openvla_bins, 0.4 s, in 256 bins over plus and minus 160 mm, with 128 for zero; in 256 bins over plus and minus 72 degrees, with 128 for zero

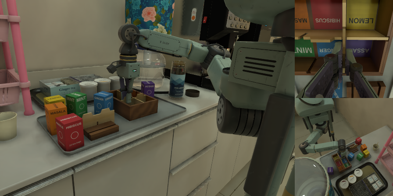R -79 3 767, -5 94 33, 65 28 -71, 3. Base. Camera 320, 5 -94 -33

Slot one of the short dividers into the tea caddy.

128 128 128 128 128 128 34 128 128 128
